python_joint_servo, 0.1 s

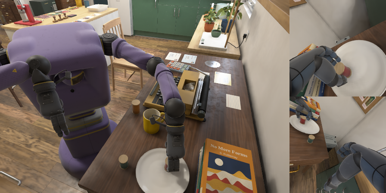R joints 111 21 -81 112 63 -98 87, 534 -35 943, 0 0 -100, 100 0 0, 83, tips 17 -11 104, 26 92 107, 7 92 107. L joints 95 34 -80 55 82 -52 -1, 757 288 807, 0 -1 -100, -94 34 0, 44, tips 17 -10 106, 26 -69 107, 7 -69 107. Torso joints 185. Camera 1016 72 1372, -72 32 -62, 41 91 0
right.servo_j([1.936, 0.359, -1.407, 1.947, 1.094, -1.714, 1.511])
right.gripper.move(0.083)
right.move_thumb(0.017, -0.011, 0.104)
right.move_index(0.026, 0.092, 0.107)
right.move_middle(0.007, 0.092, 0.107)
left.servo_j([1.654, 0.601, -1.392, 0.951, 1.427, -0.908, -0.014])
left.gripper.move(0.044)
left.move_thumb(0.017, -0.010, 0.106)
left.move_index(0.026, -0.069, 0.107)
left.move_middle(0.007, -0.069, 0.107)
torso.move(0.185)

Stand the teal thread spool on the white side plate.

left.servo_j([1.694, 0.618, -1.376, 1.010, 1.426, -0.963, 0.008])
left.gripper.move(0.049)
left.move_thumb(0.017, -0.008, 0.106)
left.move_index(0.026, -0.073, 0.107)
left.move_middle(0.007, -0.072, 0.107)
